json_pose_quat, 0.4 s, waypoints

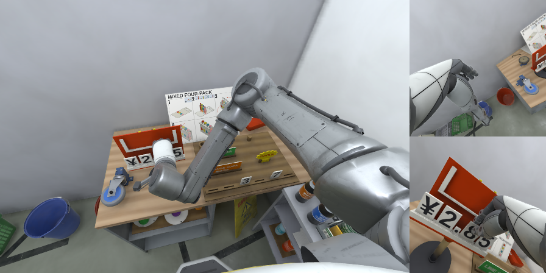R 550 68 1063, 49 1 -87, 87 2 49, 0, tips 17 43 135, 25 58 137, 6 60 136, -12 58 132. L 417 531 1414, 0 0 -100, -100 0 0, 104, tips 9 10 133, 25 -112 135, 7 -113 135, -11 -113 131. Base. Head -12 48. Camera 130 -12 1608, 65 -14 -75, -21 -98 0
{"right": {"position": [0.550, 0.068, 1.063], "rotation": [0.177, 0.674, 0.694, 0.182], "gripper": 0.000, "thumb": [0.017, 0.043, 0.135], "index": [0.025, 0.058, 0.137], "middle": [0.006, 0.060, 0.136], "ring": [-0.012, 0.058, 0.132]}, "left": {"position": [0.417, 0.531, 1.414], "rotation": [0.001, 0.707, -0.707, 0.000], "gripper": 0.104, "thumb": [0.009, 0.010, 0.133], "index": [0.025, -0.112, 0.135], "middle": [0.007, -0.113, 0.135], "ring": [-0.011, -0.113, 0.131]}, "base": [0.000, 0.000, 0.000], "head": [-0.209, 0.839]}

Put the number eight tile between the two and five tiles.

{"right": {"position": [0.553, 0.067, 1.060], "rotation": [0.186, 0.672, 0.692, 0.188], "thumb": [0.014, 0.059, 0.130], "index": [0.023, 0.046, 0.133], "middle": [0.007, 0.055, 0.134], "ring": [-0.011, 0.055, 0.130]}, "left": {"position": [0.418, 0.530, 1.414], "rotation": [0.002, 0.707, -0.707, 0.000]}}
